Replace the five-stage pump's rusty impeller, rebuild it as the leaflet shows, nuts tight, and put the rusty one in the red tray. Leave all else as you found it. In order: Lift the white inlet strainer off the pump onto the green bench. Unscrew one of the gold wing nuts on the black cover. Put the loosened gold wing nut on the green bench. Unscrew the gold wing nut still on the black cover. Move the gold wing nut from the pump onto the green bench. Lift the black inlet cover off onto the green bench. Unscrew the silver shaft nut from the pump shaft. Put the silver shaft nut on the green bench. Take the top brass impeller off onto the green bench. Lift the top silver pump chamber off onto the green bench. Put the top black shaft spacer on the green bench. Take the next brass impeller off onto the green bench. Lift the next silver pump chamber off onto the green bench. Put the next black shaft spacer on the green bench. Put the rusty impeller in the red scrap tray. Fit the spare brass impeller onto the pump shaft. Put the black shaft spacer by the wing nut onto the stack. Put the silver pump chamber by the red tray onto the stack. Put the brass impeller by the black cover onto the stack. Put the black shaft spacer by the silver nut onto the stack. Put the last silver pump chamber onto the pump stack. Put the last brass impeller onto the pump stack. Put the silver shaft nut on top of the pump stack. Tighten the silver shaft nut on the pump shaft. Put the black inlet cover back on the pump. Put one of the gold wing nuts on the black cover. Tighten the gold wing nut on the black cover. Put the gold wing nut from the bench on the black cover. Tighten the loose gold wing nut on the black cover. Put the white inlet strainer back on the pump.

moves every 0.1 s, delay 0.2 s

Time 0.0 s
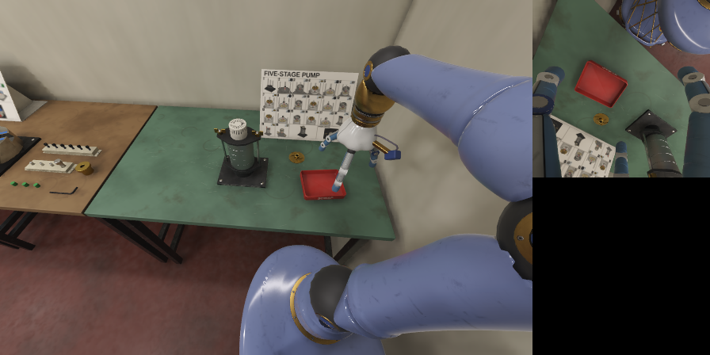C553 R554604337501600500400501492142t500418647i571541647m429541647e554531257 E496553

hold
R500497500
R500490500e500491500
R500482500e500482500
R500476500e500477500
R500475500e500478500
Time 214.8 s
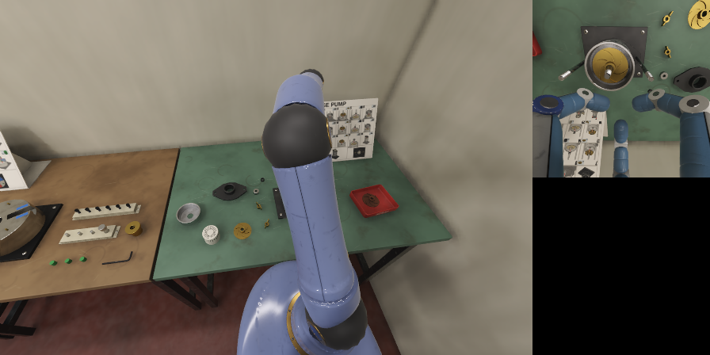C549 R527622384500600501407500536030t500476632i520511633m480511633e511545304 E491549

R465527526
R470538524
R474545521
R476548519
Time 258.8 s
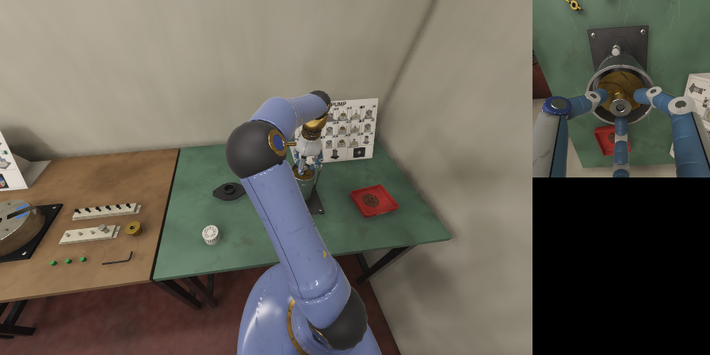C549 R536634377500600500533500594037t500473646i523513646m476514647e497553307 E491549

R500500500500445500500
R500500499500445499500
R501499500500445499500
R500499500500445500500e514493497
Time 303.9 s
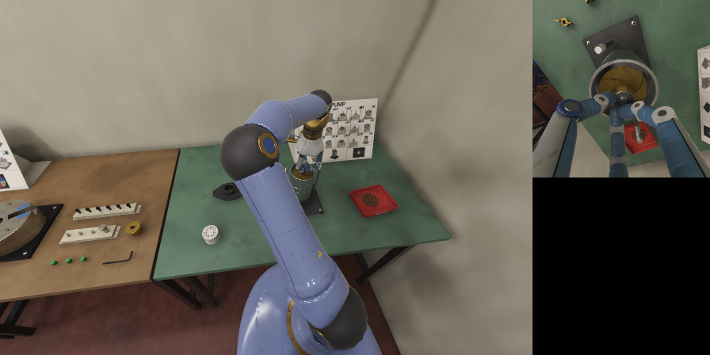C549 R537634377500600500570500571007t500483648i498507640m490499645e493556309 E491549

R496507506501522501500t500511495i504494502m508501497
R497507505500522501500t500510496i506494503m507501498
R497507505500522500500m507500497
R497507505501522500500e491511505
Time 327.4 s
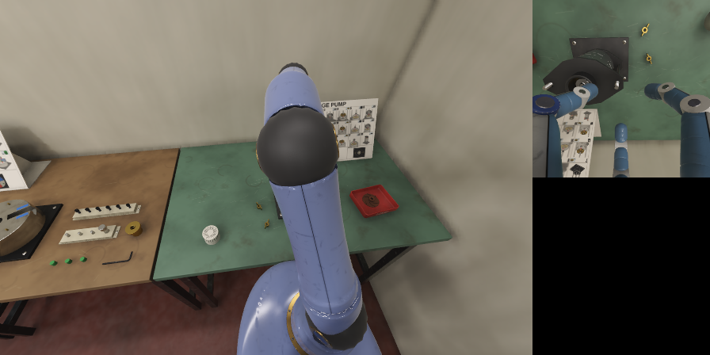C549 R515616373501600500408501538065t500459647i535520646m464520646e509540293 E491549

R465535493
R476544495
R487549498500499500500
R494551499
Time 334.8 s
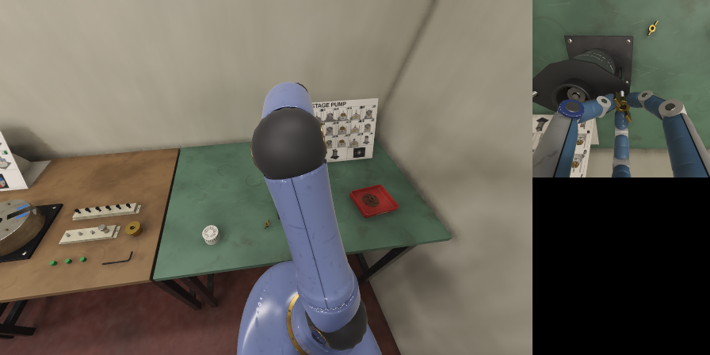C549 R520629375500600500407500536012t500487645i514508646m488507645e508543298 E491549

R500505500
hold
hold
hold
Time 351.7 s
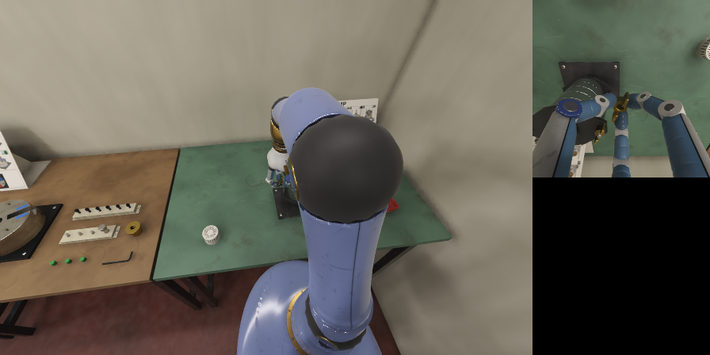C549 R516623357500600500407499536013t500485646i512507645m487507645e519534280 E491549

R540476526
R543487528
R544503528
R543516526e495516539
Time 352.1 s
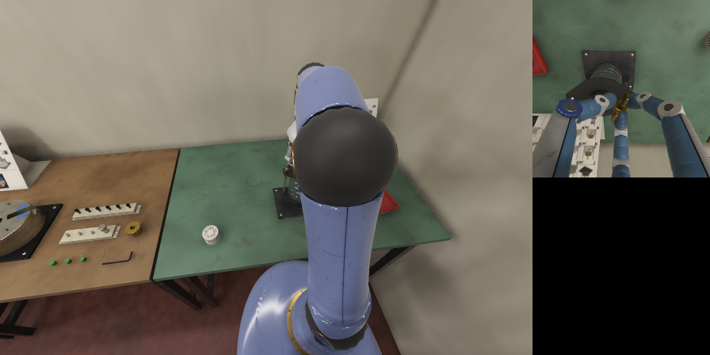C549 R529611365499600500407499536013t500484646i512507645m487507645e518535285 E491549

R538524523
R531528520
R521527513
R511523506
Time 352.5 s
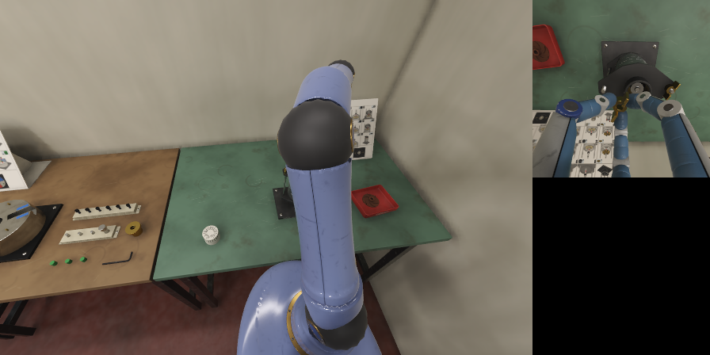C549 R548618377499600499407500536013t500484646i512507645m487507645e517544304 E491549

R503514501i495494497m508490494
R501505500
hold
hold
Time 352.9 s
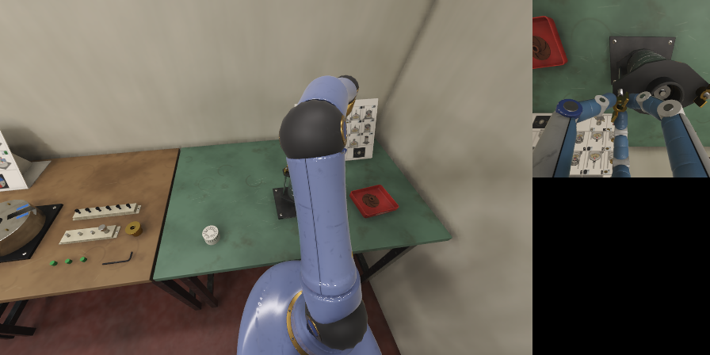C549 R552626379499600500407500536013t500484646i512507645m487507645e517545308 E491549

R498504500
R498509500
R498510501
R499508500
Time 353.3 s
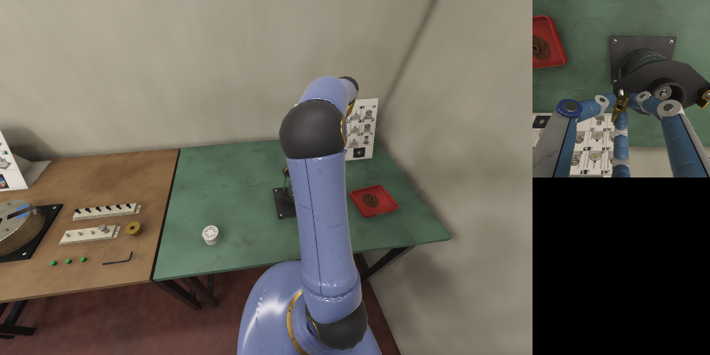C549 R552626379500600500407500536013t500484646i512506645m487507645e517545308 E491549

R500508500
R499509500t500512494i496495497m507490495
hold
R499501500
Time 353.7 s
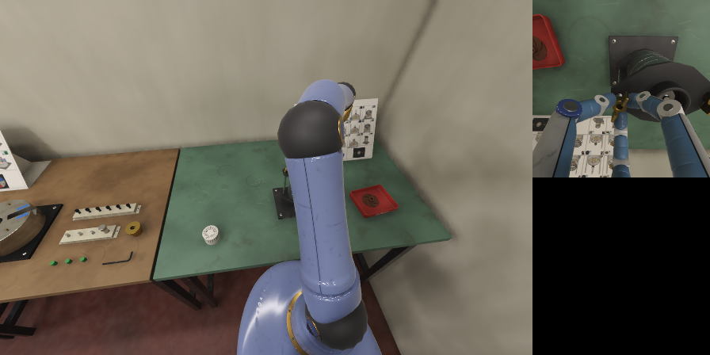C549 R551630379500600500407500536013t500484646i512506645m487506645e517546309 E491549

hold
hold
R500501500t500506497i498497499m504495498
Rt500501500i500500501m500500501
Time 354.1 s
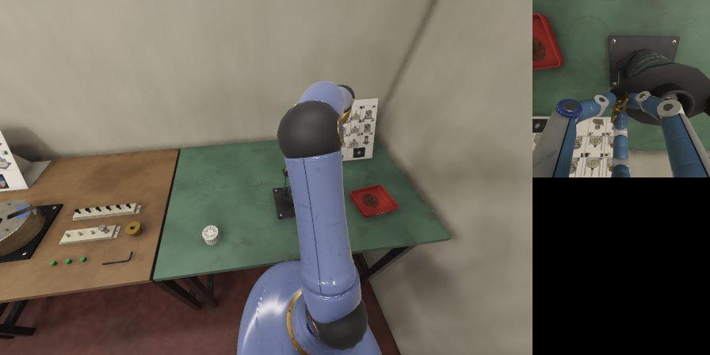C549 R551632379500600500407500536013t500484646i512506645m487506645e517546309 E491549

R500501501t500499500i501501500m499501500
Rt500499500i501501500m498501500
Rt500498499i502501499m498501499
R500499500t500498499i503501499m497501499
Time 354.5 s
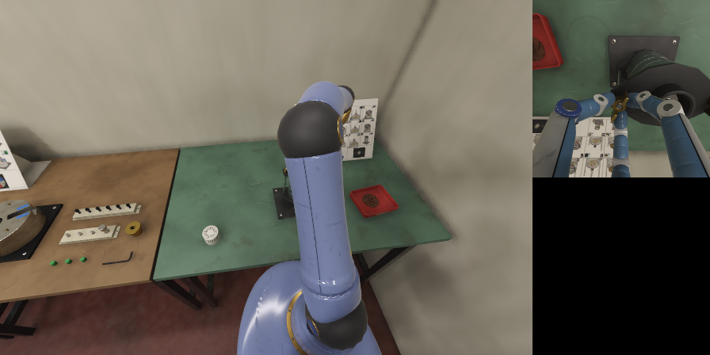C549 R551632379500600500407500536016t500482647i513507646m486507646e517547309 E491549

R500492500t500492499i508505500m492505500
R500485499t500487500i513508501m488508501
R500483495t500484500i516510501m484510501
R499485491t500483500i517511501m483510501
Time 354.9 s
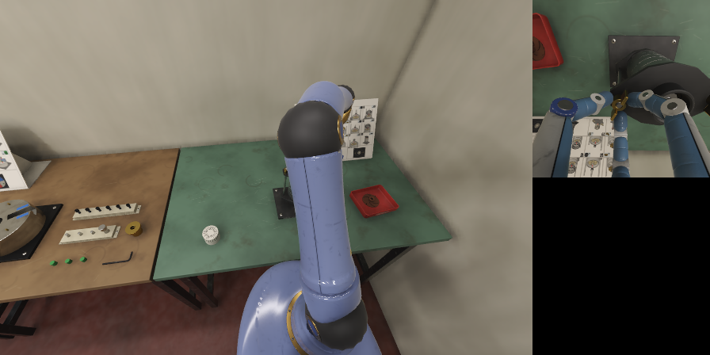C549 R551631379500600500407500536023t500478646i516508645m483509645e517546309 E491549

R498491486t500483500i517510501m483510500e498493486
R498497482t500483500i517510500m484510500
R498500480t500482500i517510500m484510500
R499500480t500482500i517510500m484510500
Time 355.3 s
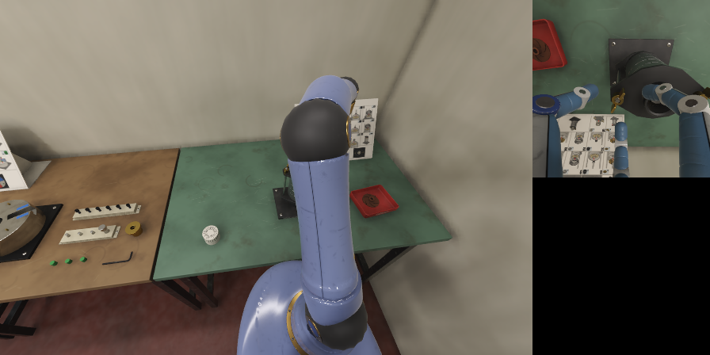C549 R551625376500600500407500536067t500457646i535520646m464520647e517543304 E491549

R498501480t500483500i516509500m484509500
R498502481
R499505485
R499509490
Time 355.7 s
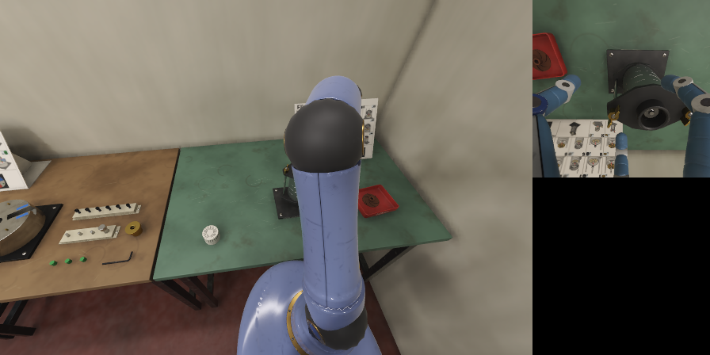C549 R550625368500600501407499536113t500435647i556532647m444532647e518539296 E491549

R499512495
R500512498
R501512500
R501511500
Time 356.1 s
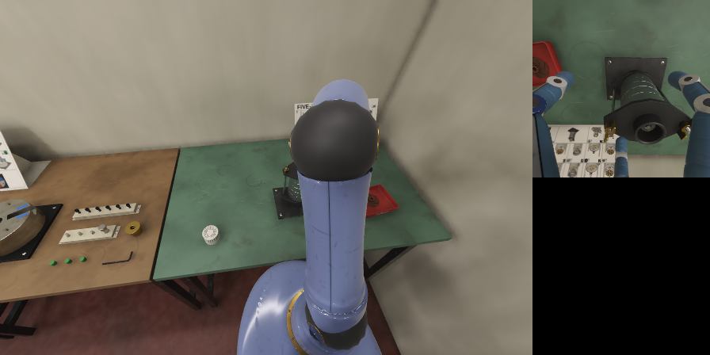C549 R550628363500600500407500536125t500429647i561535647m439535647e519537293 E491549

R500507500
hold
hold
hold
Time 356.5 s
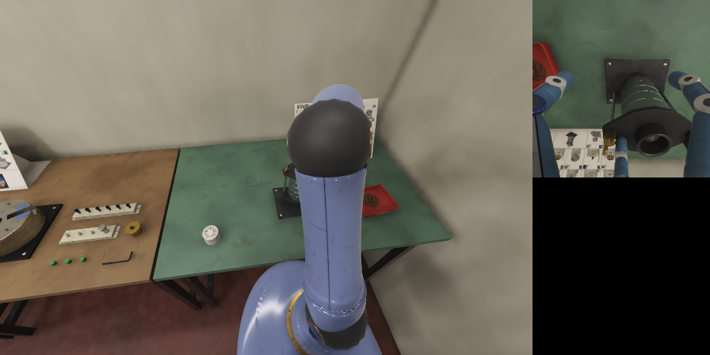C549 R550633363500600500407500536125t500429647i561535647m439535647e519538295 E491549

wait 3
R503500504
R506500508
R509500508
R511500506
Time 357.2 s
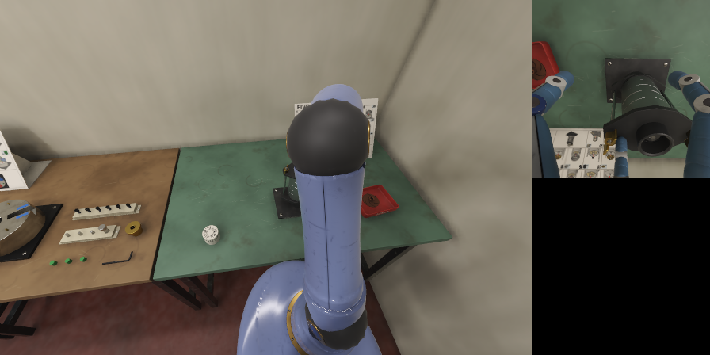C549 R551633364500600500407500536125t500429647i561535647m439535647e519539295 E491549

R513500502
R514499499e500502504
R515499493e501499500
R514500488500501499500e504496495
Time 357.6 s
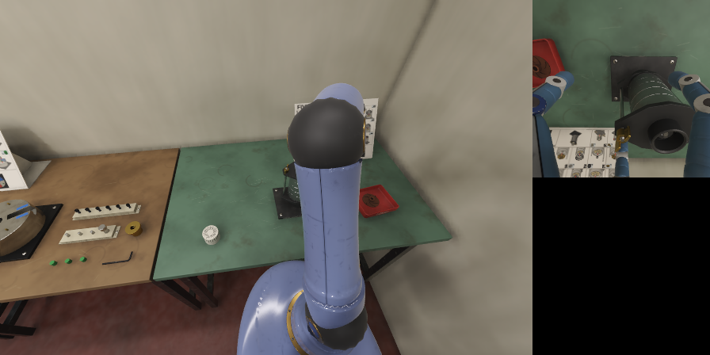C549 R555633366499600500407499536125t500429647i561535647m439538647e519540299 E491549

R509500483m500495500
R502500481m502493501
R493499482m504493501
R487499485m506495502
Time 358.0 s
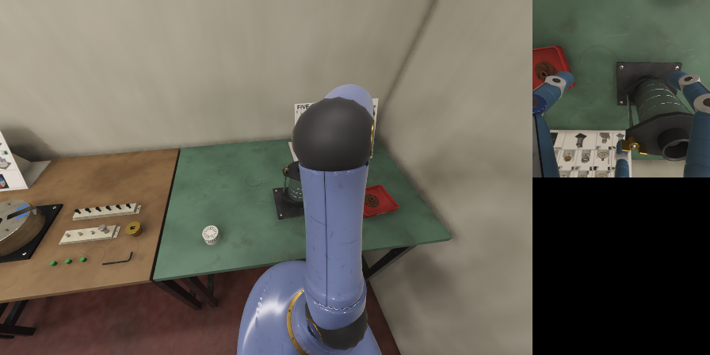C549 R559633361500600500407500536129t500429646i561535647m434538645e521539297 E491549

R483500492m507497502
R481500499m507498502
R482500507
R485500513
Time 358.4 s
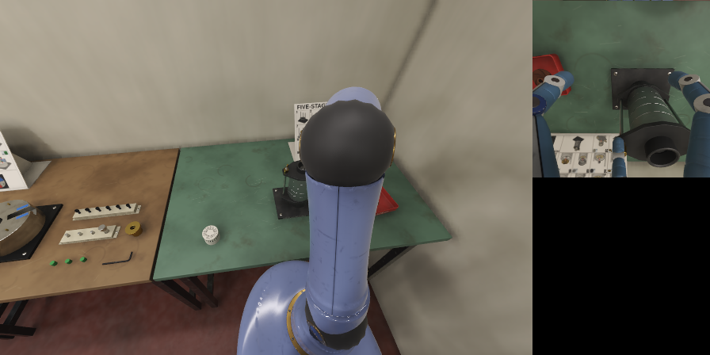C549 R554633356500600500407500537125t500429646i561535647m437531647e521536290 E491549

R492500518m502504500
R500501520m500505499
R508501518m498507499
R515501514m495508499
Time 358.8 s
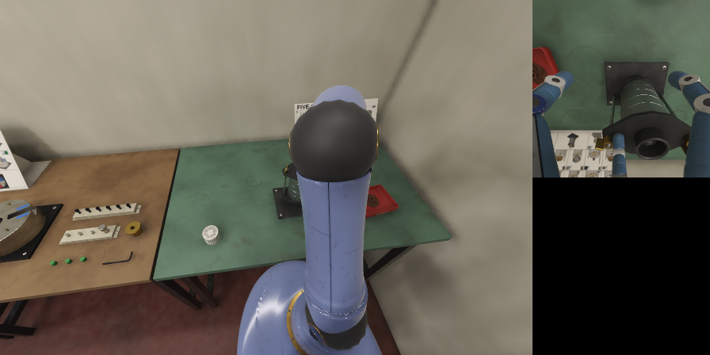C549 R549633362500600500407500537120t500429647i561535647m444529648e519537293 E491549

R518500507m493506498e501507513
R520500500m492503498
R518500492m494501498
R515500486
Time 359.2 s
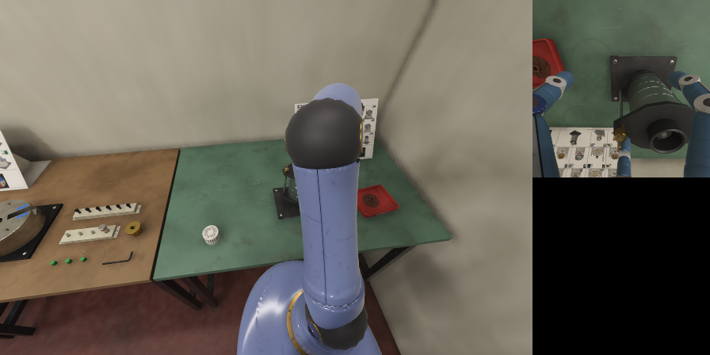C549 R556633366500600500407500536126t500429647i561535647m441541646e519540299 E491549

R508499482m498497500
R500499480m501494502
R492499481m504492503
R486500486m508491504
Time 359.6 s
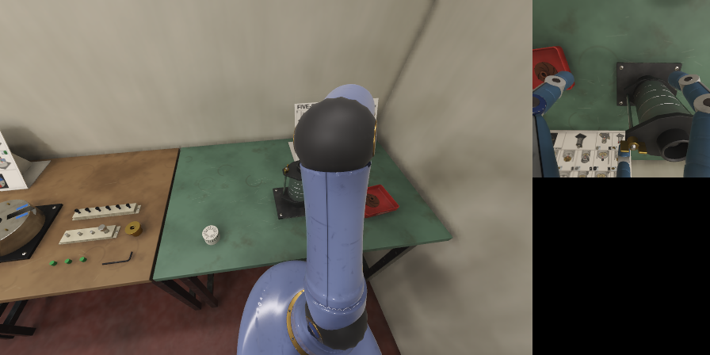C549 R559633360500600500407500536132t500429646i561535647m431542643e521538294 E491549

R481500493m511493504
R479500500m511495503
R482500508m509498502
R487500514
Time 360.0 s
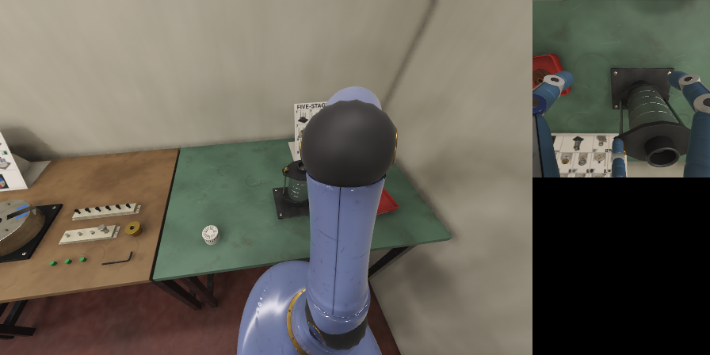C549 R554633357500600500407500537126t500429646i561535647m435531647e522536290 E491549

R494501519m503506500e489508518
R501501519m499506499e490510521
R509501517m496509498
R515501513m493508498
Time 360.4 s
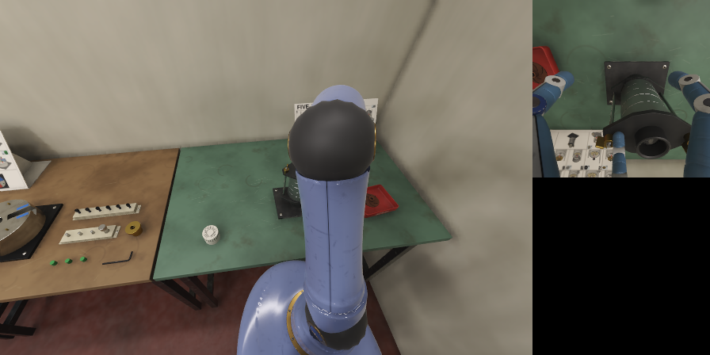C549 R550633363500600500407500537118t500429647i561535647m446528649e519538293 E491549

R520500505m490506498
R520500498m491504498
R517500490m493502498
R513500485m494497499
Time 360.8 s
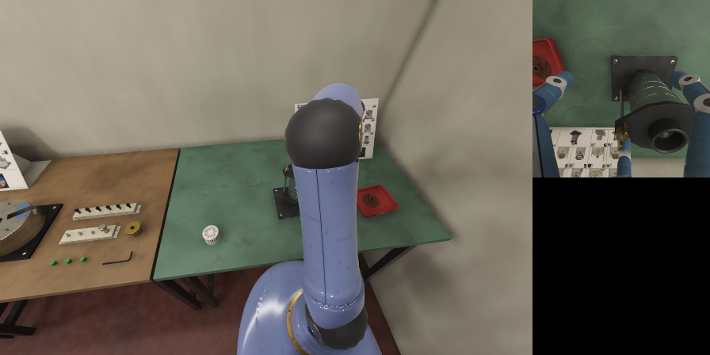C549 R556633366500600500407500536125t500429647i561535647m442540647e519540299 E491549

R506499481m497494500
R499499480m501491502
R491499482m505491503
R485500487m509492503
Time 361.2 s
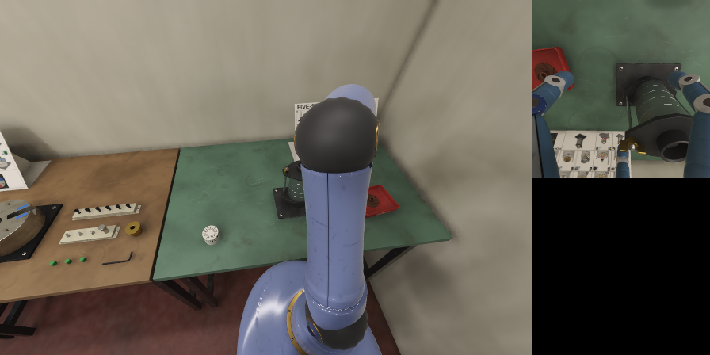C549 R559633360500600500407500536132t500429646i561535647m430542643e521538296 E491549

R481500495m511495503
R480500503m510496503
R483500510m509501502
R488500515m506504501e489507513
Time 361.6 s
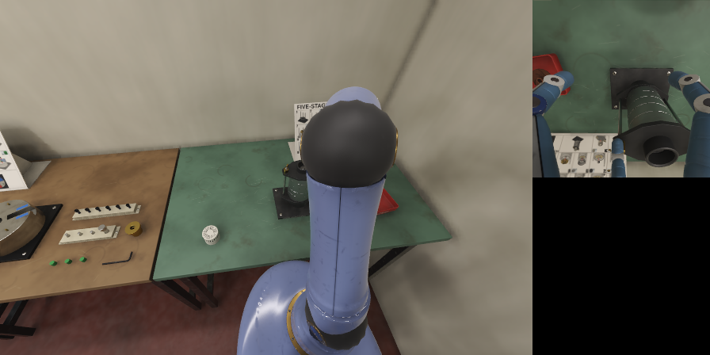C549 R553633357500600500407500537126t500429646i561535647m435530646e522536290 E491549

R496501519m503507500
R503501519m499507500
R511500516m496507499
R517500510m492505499
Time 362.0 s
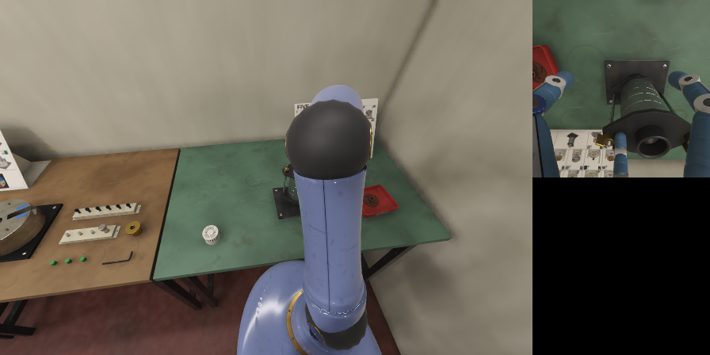C549 R550633363500600500407500537119t500429647i561535647m446531648e518538294 E491549

R520501503m491504498
R520500496m492502498
R516500489m494500498
R511499483m496498499
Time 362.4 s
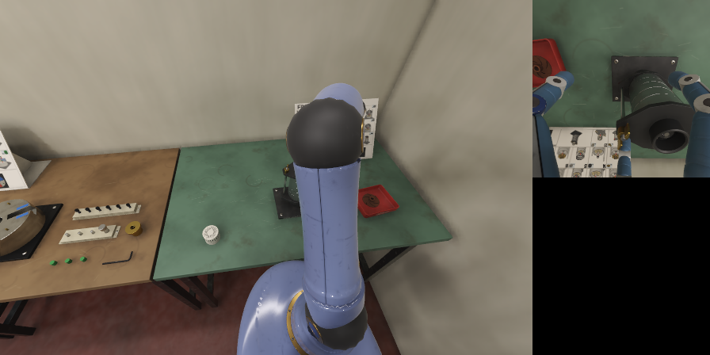C549 R556633366500600500407500536125t500429647i561535647m442541647e519540299 E491549

R504499480m499495501
R496499480m502492502
R488500484m506490503
R483500488m509491503e498495486
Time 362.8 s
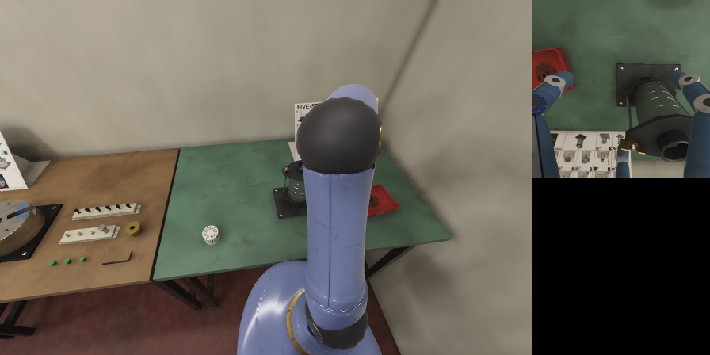C549 R559633360500600500407500536132t500429646i561535647m430542644e522538295 E491549

R481500496m511494503
R480500504m510496503
R484500512m508499502
R490500517m505503501
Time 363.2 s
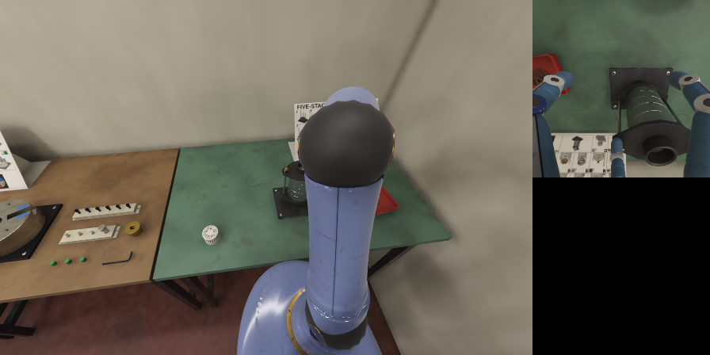C549 R553633357500600500407500537125t500429646i561535647m436529646e521536290 E491549

R499501518m501506500
R506501518m497509499
R513501514m494511498
R516501509m490509498
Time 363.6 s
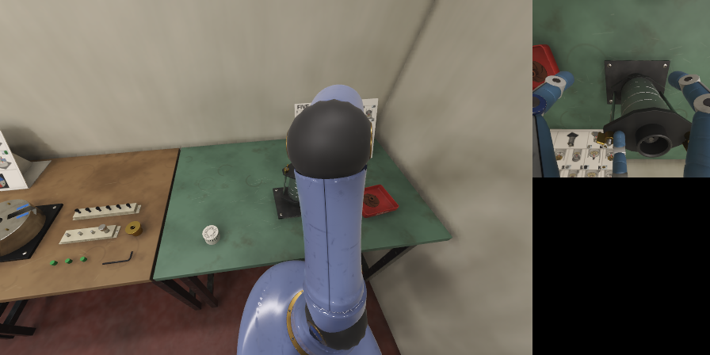C549 R550633363500600500407500537117t500429647i561535647m448528648e519538294 E491549

R512501503m488506498
R506500501m490504498
Rm492501498
Rm494499499
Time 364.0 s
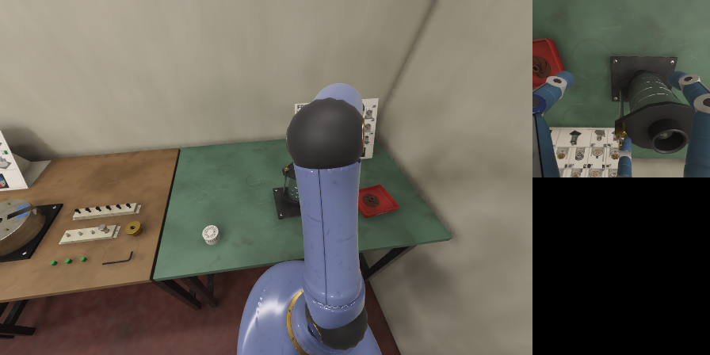C549 R554633366500600500407500536125t500429647i561535647m442541647e519540299 E491549

Rm495497499
R502499498m497495500
R504499497m498494500
R505499497m499492501
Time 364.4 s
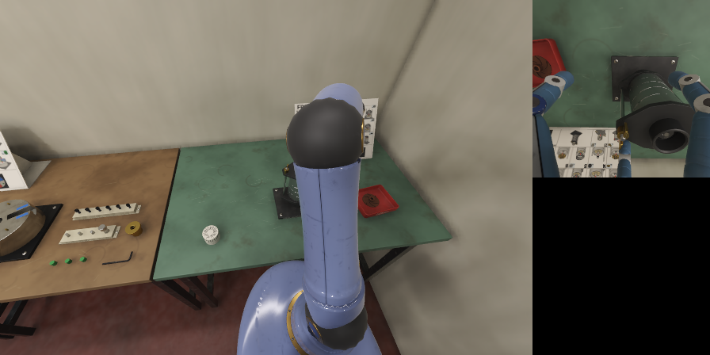C549 R555633366500600500407500536129t500429646i561535647m436543645e519540299 E491549

R505500498m500491501
R504500498m501490501
R504500498m502490501
R504499497m503491501
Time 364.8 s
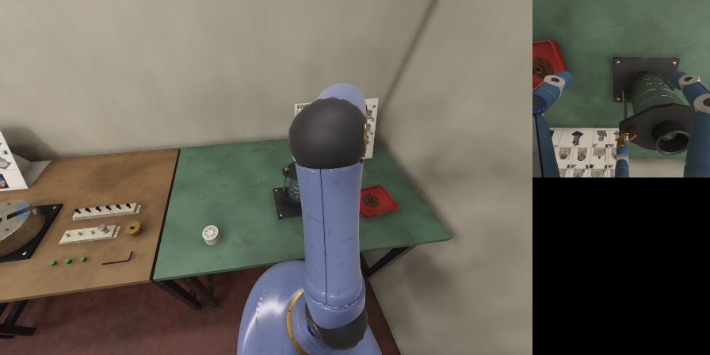C549 R556633365500600500407500536129t500429646i561535647m434539645e520540299 E491549

R504499497m504492502
R504500496m504492502
R504500496m505492502
R504500496m506492502
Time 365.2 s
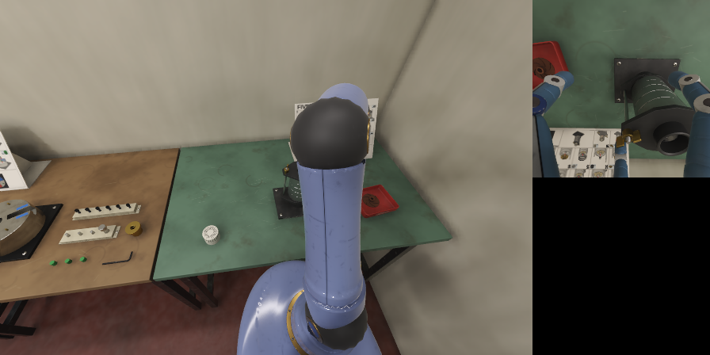C549 R557633364500600500407500536128t500429646i561535647m435536646e520540298 E491549

R504500496
R504500495m507491502
R500500500500500500500m508490502
hold
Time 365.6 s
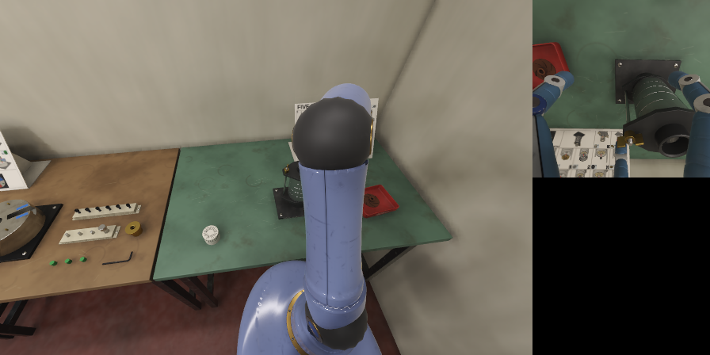C549 R558633364500600500407500536128t500429646i561535647m435537646e521539298 E491549

Rm508491502
Rm507493502
Rm507493502
Rm508494502
R501499499499501500500
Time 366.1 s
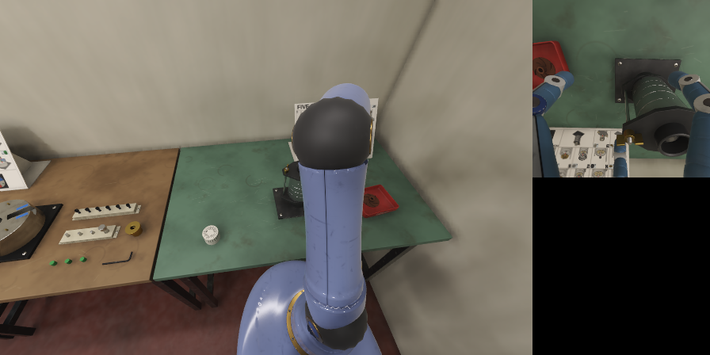C549 R558633364500600501406500535125t500429647i561535647m437534646e521539298 E491549

R500496501
R499491502499501500500m508495502
R499485502
R499482499
R498485496m504498501
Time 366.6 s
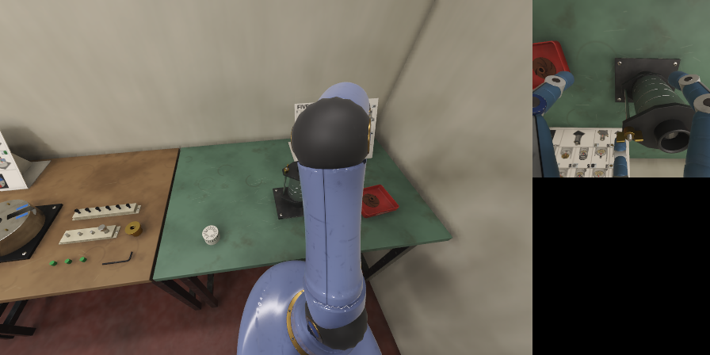C549 R557631365500600500407500536123t500429647i561535647m440532647e520540298 E491549

R494489493m499502500
R481495490m495505499
R467498486m494505498
R456499483
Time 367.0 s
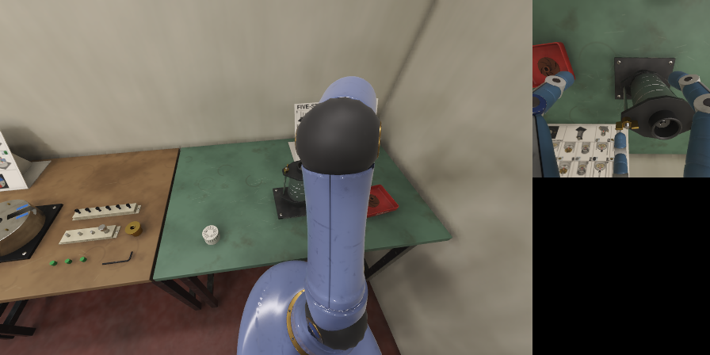C549 R556625364500600500407500536120t500429647i561535647m444530648e521538294 E491549

R450499481
R449500482
R453502483499500501500
R466507488
